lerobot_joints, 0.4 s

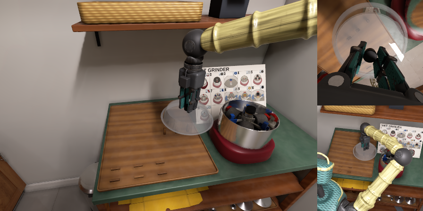R joints 137 25 53 106 -50 -71 98, 670 -34 218, -2 0 -100, -62 -78 1, 28. Torso joints 561. Base. Head 8 34. Camera 138 12 568, 82 11 -56, 14 -99 0
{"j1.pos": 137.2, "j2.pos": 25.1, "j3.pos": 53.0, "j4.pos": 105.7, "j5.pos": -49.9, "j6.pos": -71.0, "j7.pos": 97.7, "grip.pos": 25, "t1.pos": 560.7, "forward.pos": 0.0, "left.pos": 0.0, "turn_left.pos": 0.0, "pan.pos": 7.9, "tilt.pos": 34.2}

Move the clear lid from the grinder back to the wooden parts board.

{"j1.pos": 128.4, "j2.pos": 16.1, "j3.pos": 52.9, "j4.pos": 89.4, "j5.pos": -50.5, "j6.pos": -70.8, "j7.pos": 95.3, "grip.pos": 0, "t1.pos": 560.5, "forward.pos": 0.1, "left.pos": 0.0, "turn_left.pos": 0.0, "pan.pos": 7.8, "tilt.pos": 34.2}
